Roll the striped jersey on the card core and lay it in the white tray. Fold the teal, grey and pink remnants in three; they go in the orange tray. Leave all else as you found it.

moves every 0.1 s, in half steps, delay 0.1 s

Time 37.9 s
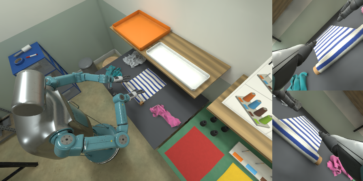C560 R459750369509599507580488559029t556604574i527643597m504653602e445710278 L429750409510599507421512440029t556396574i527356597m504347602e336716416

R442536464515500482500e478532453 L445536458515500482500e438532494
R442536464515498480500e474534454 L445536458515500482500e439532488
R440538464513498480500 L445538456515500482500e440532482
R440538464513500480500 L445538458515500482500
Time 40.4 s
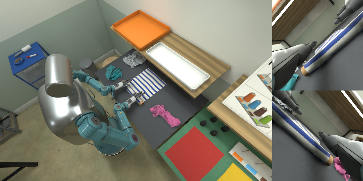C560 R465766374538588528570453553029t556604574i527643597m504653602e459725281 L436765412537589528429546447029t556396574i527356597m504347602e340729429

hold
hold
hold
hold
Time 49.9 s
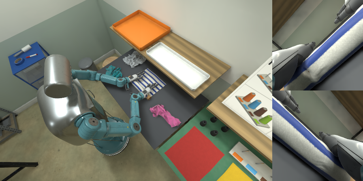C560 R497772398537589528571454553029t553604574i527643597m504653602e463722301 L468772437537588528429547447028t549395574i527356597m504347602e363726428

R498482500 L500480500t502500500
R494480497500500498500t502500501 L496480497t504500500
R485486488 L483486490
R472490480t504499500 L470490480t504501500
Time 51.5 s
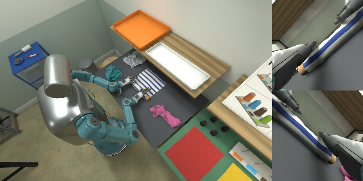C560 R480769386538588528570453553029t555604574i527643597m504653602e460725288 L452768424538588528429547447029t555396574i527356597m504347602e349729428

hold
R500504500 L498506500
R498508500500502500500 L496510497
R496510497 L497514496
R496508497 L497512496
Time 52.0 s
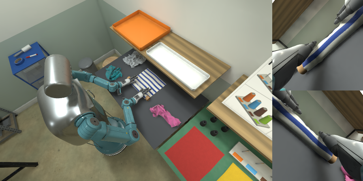C560 R480770386538588528571453552029t555604574i527643597m504653602e459726288 L451770424537588528429547447029t555396574i527356597m504347602e349729427

R498506498
L498502500
hold
hold
hold
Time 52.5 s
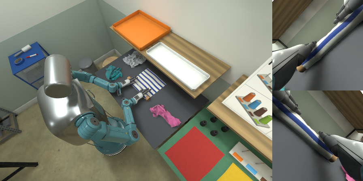C560 R479771385538588528571453552029t555604574i527643597m504653602e459726288 L451771423537588528429547447029t555396574i527356597m504347602e349730427

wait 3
R500502500 L500502500
hold
R498504500 L500504500
hold
R500504500 L500504500
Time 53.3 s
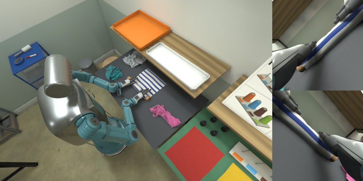C560 R479772385538588528571453552029t555604574i527643597m504653602e459726288 L451772423538588528429547447029t555396574i527356597m504347602e349730427

R502504500 L502504500
R506504503 L506504503
R509502507 L509502507
R515502510 L515502510
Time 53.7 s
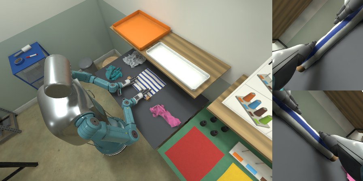C560 R480772386538588528571453552029t555604574i527643597m504653602e459726289 L452772424538588528429547447029t555395574i527356597m504347602e349730427

R518502513 L517502512t501501501
R518502513 L518502513
R518502513t500499501 L518502513
R518502515 L518502513
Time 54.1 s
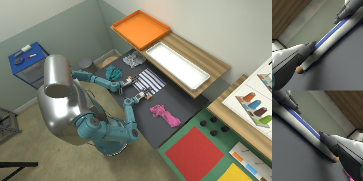C560 R484772389538588528571453552029t555604574i527643597m504653602e460725291 L455772427538588528429547447029t555396574i527356597m504347602e352729427

R518502515 L518502515
R518502513t501499501 L518500515t501501501
R518502513 L518500513
R518502513 L520502513
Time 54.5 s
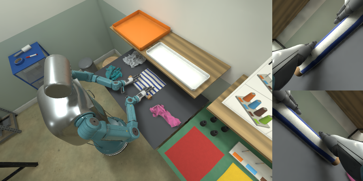C560 R488772392538588528571453552029t555604574i527643597m504653602e460725294 L459772430538588528429547447030t556396575i527356597m504347602e355728427

R518502515t501499501 L520502513
R518502515 L518502513
R518502513 L518500513
R518502513 L518500515
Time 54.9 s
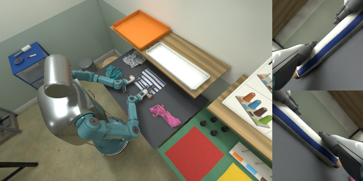C560 R491772395538588528571453552030t556603575i527643597m504653602e461724297 L463772432538588528429547447030t556396575i527356597m504347602e358728427

R518502515 L518500515
R520502515 L518502513
R520504513 L518502513
R518502513 L518502515
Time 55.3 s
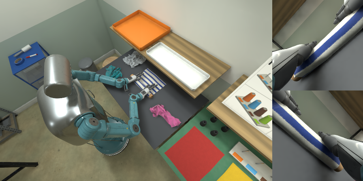C560 R495772398538588528571453552030t556603575i527643597m504653602e462723299 L467772435538588528429547447030t556396575i527356597m504347602e361727427

R518502513 L518502515
R518502515 L518502515
R518502515t499501500 L518502515t500500499
R518502515t498501500 L518502515
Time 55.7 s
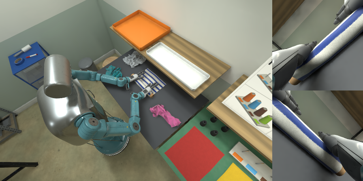C560 R499771400538588528571453552030t556603575i527643597m504653602e462722303 L471772438538588528429547447030t556396575i527356597m504347602e365726427

R518502513t497501499 L518502513
R520502513 L518502513
R520500513 L518500513
R518500515t499501500 L518500515
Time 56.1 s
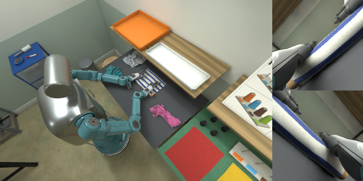C560 R503771403538588528571453552029t553604574i527643597m504653602e462721306 L474772441537588528429547447030t556396574i527356597m504347602e368725427

R518502515t497501500 L518502513t500499500
R518502515t497501500 L518502513
R518502513t499500500 L518502513
R518500513 L518500515
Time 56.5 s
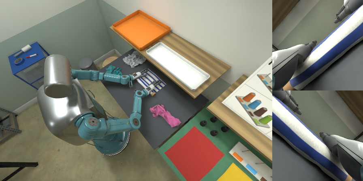C560 R507772406538588528571453552028t550605574i527643597m504653602e462720310 L478772444537589528429546447029t556396574i527356597m504347602e372723426

R518500513t500499500 L518498515t499500501
R518500513t499500500 L518500515
R517502512 L517502512
R513502510t501500500 L515502508t501501500
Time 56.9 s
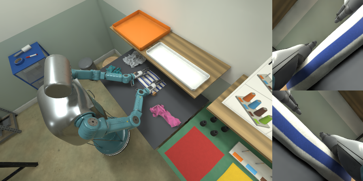C560 R510772409538588528571453552028t550605574i527643597m504653602e462719314 L482772447537588528429547447029t556396575i527356597m504347602e376722425

R509500507 L509500505
L504500503t501500500
Rt501500500
R500500500t504499500 Lt499499500
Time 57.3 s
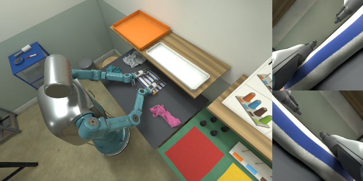C560 R512772410538588528571453552028t551605574i527643597m504653602e462718315 L483772447537588528429547447030t557397575i527356597m504347602e377721425

Rt504499500
hold
Lt501500500
R500498500t501500500 L500498500
R500490500 L500490500t499500500
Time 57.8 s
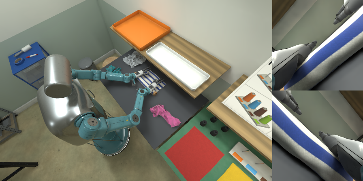C560 R512772410538588528571453552029t555604574i527643597m504653602e462718315 L483772447537588528429547447030t557397574i527356597m504347602e377721425

R500482498500498500500 L498482500t497499500
R497480496 L494480497
R489482490 L489482492t496499500
R472486480 L474488482t501500500
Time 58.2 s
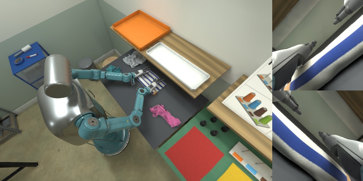C560 R511768409538588528570453553029t555604574i527643597m504653602e464718312 L482768447538588528429547447029t553395575i527356597m504347602e375721426

R460492468 L459492472
R454496464 L454496468
R456500468e499510462 L458500470e461514507
R461504473 L463504473e467510506
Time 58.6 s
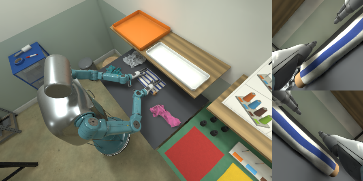C560 R502766402538588529570453553029t555604574i527643597m504653602e463721303 L473767440538588528429547447029t556396574i527356597m504347602e366725428

R467506477 L467506477e471510502
R474506482 L474506480e478510499
R483506488 L482506485500500500500e486506498
R493504493
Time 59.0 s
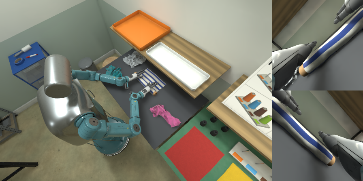C560 R496768398538588528570453553029t555604574i527643597m504653602e463723299 L468768436538588528429547447029t556396574i527356597m504347602e361726428

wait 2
L500500500
hold
R498500500 L498500500
R496500497 L496502497 B502500500
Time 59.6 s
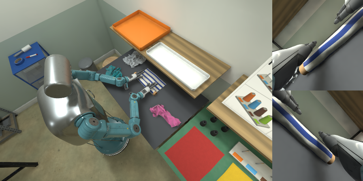C560 R496768398538588528570453553029t555604574i527643597m504653602e462723299 L467768436538588528429547447029t556396574i527356597m504347602e361726428

R493500495 L493500493 B504500500
R489500492 L489500492 B507500500
R485500488 L485500490 B509500500
R482500485 L482502487 B511500500
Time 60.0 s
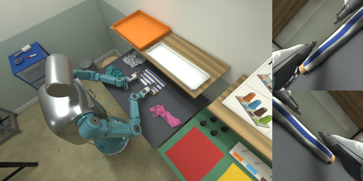C560 R496768397538588528570453553029t555604574i527643597m504653602e464723298 L467768436538588528429547447029t556396574i527356597m504347602e361727429

R480502485 L480502485 B512500500
R478502485 L478500483 B513500501
R476500483 L476500483 B514500501
R474500480 L474502482 B515500500
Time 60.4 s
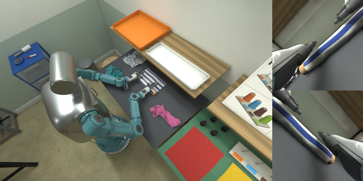C560 R495768398538588529570453553029t555604574i527643597m504653602e467725298 L467768436538588528429547447029t556396574i527356597m504347602e362729432

R474500480 L474500480 B516500500
R474500482 L474500480 B515500500
R476500483e498502486 L476500483e484502502 B515500500
R476500483e500500488 L476500483 B514500500
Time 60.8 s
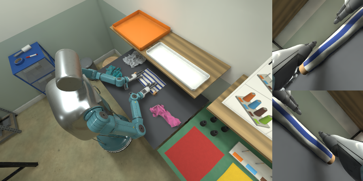C560 R496768398538588529570453553029t555604574i527643597m504653602e472726299 L467768436538588528429547447029t556396574i527356597m504347602e363730436

R478502485 L480500485 B513500500
R480502485 L482500485 B511499500
R483500488 L483500488 B510499501
R487500490 L485502488 B508500501
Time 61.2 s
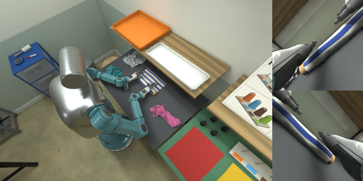C560 R496768397538588529570453553029t555604574i527643597m504653602e475726299 L467768436538588528429547447029t556396574i527356597m504347602e364730438

R489500492 L489500492 B506500500
L492500497 B504500500
R496500497
hold
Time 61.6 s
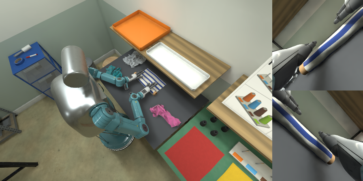C560 R496768398538588528570453553029t555604574i527643597m504653602e476727299 L467768436538588528429547447029t556396574i527356597m504347602e364731439

hold
hold
hold
R500506500 L500506500
R498510500 L498510498
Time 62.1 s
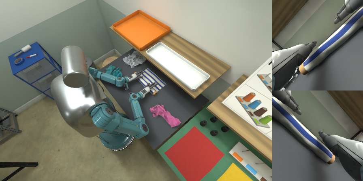C560 R496768398538588528570453553029t555604574i527643597m504653602e476727299 L467768436538588528430547447029t556396574i527356597m504347602e364731439

R498514498 L498514498
R500512498 L500512498500502500500
R500508500 L500508498
hold
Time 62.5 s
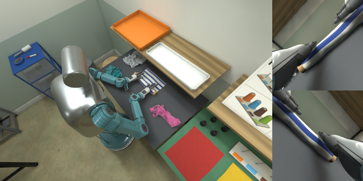C560 R496770397538588528570453553029t555604574i527643597m504653602e475727299 L467771435538588528429547448029t556396574i527356597m504347602e364731438

hold
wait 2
R500502500
L500502502
R500504500
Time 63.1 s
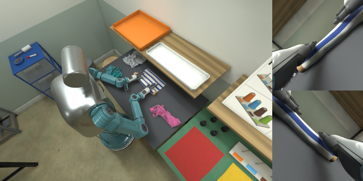C560 R495771397538588528570453553029t555604574i527643597m504653602e475727299 L467771435538588528429547448029t556396574i527356597m504347602e364731438

L500502500
R500504500 L500504500
hold
R502504500 L502502500
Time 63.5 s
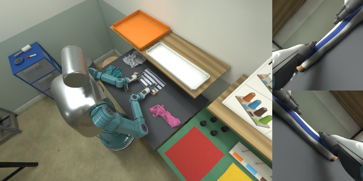C560 R495772397538588528570453553029t555604574i527643597m504653602e475728299 L467772435538588528429547448029t556396574i527356597m504347602e364731438

R506502503 L506500503
R511502508 L511500508
R517502512 L517502512
R518502513 L518502513
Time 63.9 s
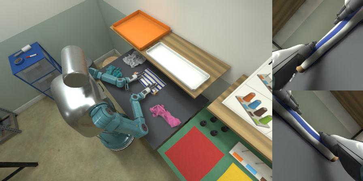C560 R497772399538588529570453553029t555604574i527643597m504653602e475727301 L469772437538588528429547448029t555396574i527356597m504347602e365731438

R520502513 L518502513
R520502513 L520502513
R520502513t500499501 L520502515
R518502513 L518500515
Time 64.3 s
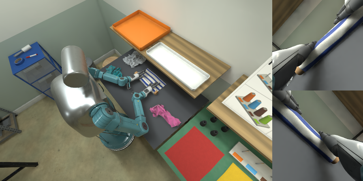C560 R502772402538588528570453553029t555604574i527643597m504653602e476727303 L473772440538588528429547448029t555396574i527356597m504347602e369731438

R518502513 L518500513
R518502515t501499501 L520502513
R520502515 L520502515t501501500
R518502515 L518502515
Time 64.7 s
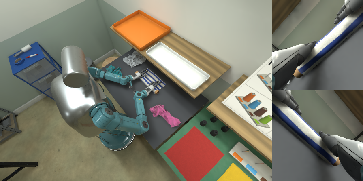C560 R506772405537588529570453553029t555604574i527643597m504653602e477726306 L477772443538588528429547447029t555396574i527356597m504347602e372730438

R518502513 L518502515
R520502513 L520502513
R520502513 L520502513
R520502513t501499501 L520502513
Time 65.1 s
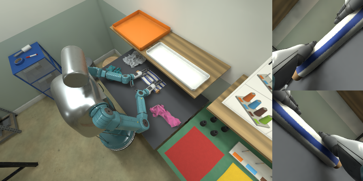C560 R509772408537588529570453553029t555604574i527643597m504653602e478725309 L481772446538588528429547447030t555396574i527356597m504347602e375729439

R520502515 L518502513
R520502515500502500500 L518502513t501500501
R520502513 L520502513
R520504513 L520504515
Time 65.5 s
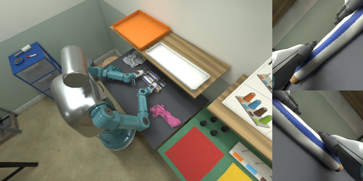C560 R514771411537588529571453552030t556603575i527643597m504653602e478725312 L485771448538588527429547447030t557397575i527356597m504347602e379728439

R520504513t500500499 L520504517
R520502513 L518502515
R520502513t500501499 L518502515
R518502515t498501500 L518502515t499499500
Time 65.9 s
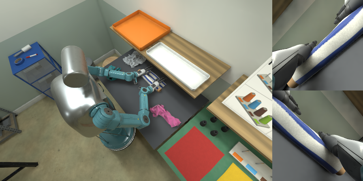C560 R518771413537588528571453552030t556603574i527643597m504653602e479724315 L489771452538588528429547447030t556397575i527356597m504347602e382727438

R518502515t497501500 L520502515
R520502513t496501500 L520502517t500500499
R520502513 L518502517t496498500
R520500513t497501500 L518502515t495498500
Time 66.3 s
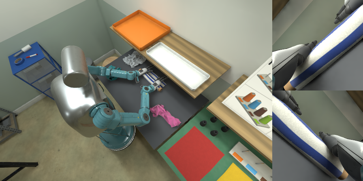C560 R522772417537588528571453553029t552604574i527643597m504653602e479723319 L493772455538588528429547448030t557397574i527356597m504347602e386726438

R520500513 L518502515t492497500
R520502515 L520502515t496499500
R520502515 L520502515t501500500
R520500513 L518502515t505502500
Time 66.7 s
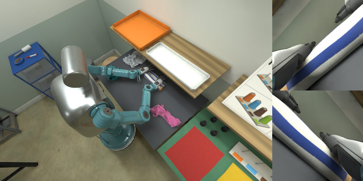C560 R526772420537588528571453553028t550605574i527643597m504653602e479721323 L497772458538588528429547447028t551394574i527356597m504347602e390724437

R518500513 L518500513t506502500
R517500512 L517500512t505502500
R513500512 L515500510
R509502507 L509500505
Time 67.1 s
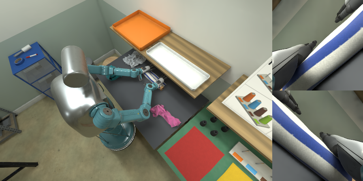C560 R529772422538588528571453553028t550605574i527643597m504653602e479720327 L501772460538588528429547447030t557397574i527356597m504347602e394722437

R504502503
hold
Lt499500500
hold
Lt498499500
hold
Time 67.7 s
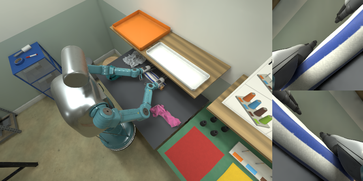C560 R530772422537588528571453553028t550605574i527643597m504653602e479720327 L501771461538588528429547448030t557397574i527356597m504347602e395722437

R500498500 L500498500
R500490500 L500492500
R500484500 L500484500
R498480498t503500500 L498480498
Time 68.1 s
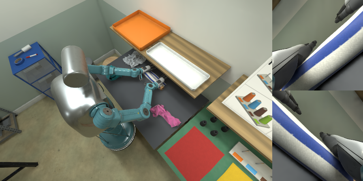C560 R530770422538588528571453553028t550605574i527643597m504653602e480719327 L501770461538588528429547447029t556396574i527356597m504347602e394722437

R493482495t504499500 L493482495
R480486485498498500500t504499500 L480486487
R467490477t503499500 L467490477
R459494472500500500500 L460496470
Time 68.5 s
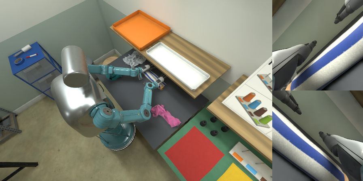C560 R527767420538588528570453553029t554604574i527643597m504653602e481720321 L498767459538588528429547448029t556396574i527356597m504347602e389724439

R457496472e497512465 L460498470
R461502473e496510467 L461500473
R465504475e496510471 L465504475
R469506478 L469508478
